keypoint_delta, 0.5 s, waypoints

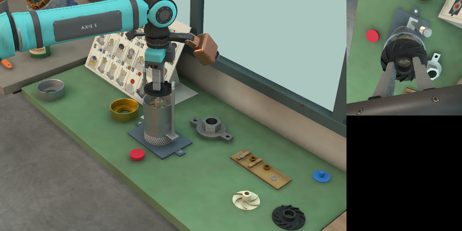R -41 777 1290, 0 100 0, 24 1 97, 31. Camera 1779, 0 57 82, 100 0 0

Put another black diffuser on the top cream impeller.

R500539500502501506499501494
